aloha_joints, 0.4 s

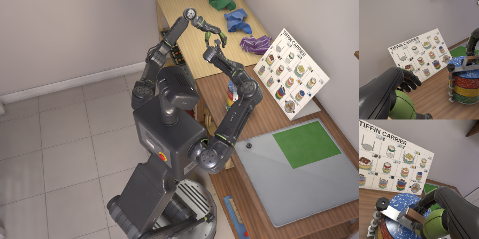R joints 114 -9 -100 75 77 -108 130, 509 61 1052, 20 -1 -98, 61 -78 14, 13, tips 15 32 124, 24 60 125, 7 60 125, -10 40 61, -21 40 55. L joints 76 41 -33 58 97 -90 -19, 587 280 1069, -14 -44 -89, -77 62 -18, 60, tips 15 -9 125, 21 -85 125, 4 -84 125, -12 -85 122, -27 -87 109. Torso joints 368. Base. Camera -470 -662 2286, 38 47 -80, 74 -67 -4
[1.320, 0.722, -0.584, 1.011, 1.696, -1.573, -0.336, 0.63, 0.015, -0.009, 0.125, 0.021, -0.085, 0.125, 0.004, -0.084, 0.125, -0.012, -0.085, 0.122, -0.027, -0.087, 0.109, 1.990, -0.148, -1.738, 1.315, 1.345, -1.884, 2.273, 0.13, 0.015, 0.032, 0.124, 0.024, 0.060, 0.125, 0.007, 0.060, 0.125, -0.010, 0.040, 0.061, -0.021, 0.040, 0.055, 0.368, 0.000, 0.000, 0.000]

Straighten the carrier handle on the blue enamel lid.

[1.319, 0.723, -0.584, 1.011, 1.696, -1.574, -0.336, 0.63, 0.015, -0.009, 0.124, 0.021, -0.085, 0.125, 0.004, -0.085, 0.125, -0.012, -0.086, 0.122, -0.027, -0.086, 0.109, 1.996, -0.217, -1.735, 1.107, 1.388, -1.920, 2.012, 0.00, 0.017, 0.050, 0.118, 0.022, 0.052, 0.123, 0.006, 0.050, 0.121, -0.010, 0.040, 0.058, -0.021, 0.041, 0.052, 0.368, 0.000, 0.000, 0.000]
